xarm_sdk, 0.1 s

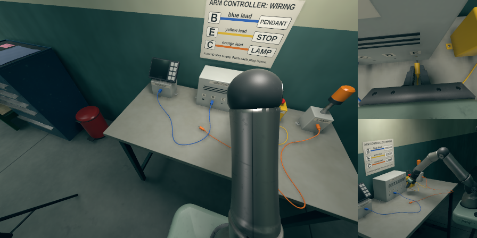R 671 13 67, 53 -2 -85, -3 -100 0, 13. Base. Camera 8 176 629, 64 22 -74, 32 -95 0
arm.set_servo_cartesian([670.8, 12.6, 67.2, 179.8, -31.9, -1.6])
arm.set_gripper_position(104)
base.move(0.0, 0.0, 0.0)

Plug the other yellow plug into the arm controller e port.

arm.set_servo_cartesian([677.9, 11.6, 68.3, 179.8, -32.0, -1.5])
arm.set_gripper_position(0)
base.move(0.1, 0.1, 0.0)
